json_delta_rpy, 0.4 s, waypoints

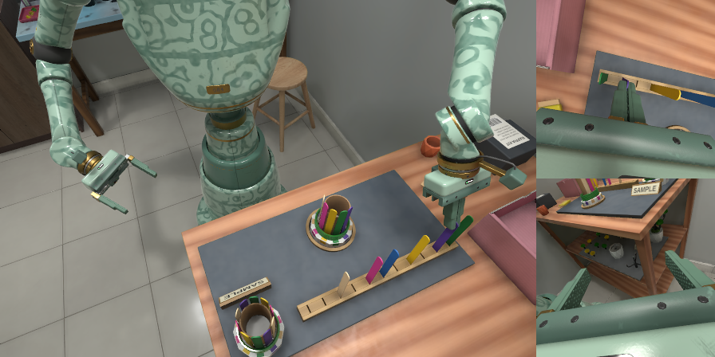R 324 -241 847, 50 80 -33, 83 -55 -6, 110. L 559 449 941, 42 12 -90, 29 -96 1, 0. Base. Camera 803 70 1495, -59 4 -81, 12 99 -4

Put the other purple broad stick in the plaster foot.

{"right": {"position": {"x": -0.1, "y": 0.0, "z": 0.0}}, "left": {"position": {"x": -18.0, "y": -6.1, "z": 48.3}, "rotation": {"roll": 0.5, "pitch": 0.2, "yaw": -7.1}}}
